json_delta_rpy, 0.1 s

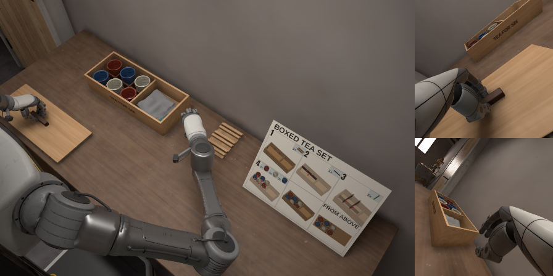R 635 -97 148, 37 45 -81, 52 62 58, 30, tips 15 28 134, 25 74 135, 6 74 135, -11 74 132. L 342 486 37, 2 -1 -100, -100 2 -3, 12, tips 17 -39 132, 25 -66 135, 6 -67 134, -11 -67 132. Base. Camera 32 -694 1300, 43 36 -83, 62 -78 -2

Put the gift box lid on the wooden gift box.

{"right": {"grip": 0.28}, "left": {"position": {"x": -0.1, "y": 0.1, "z": 2.4}, "grip": 0.00}}
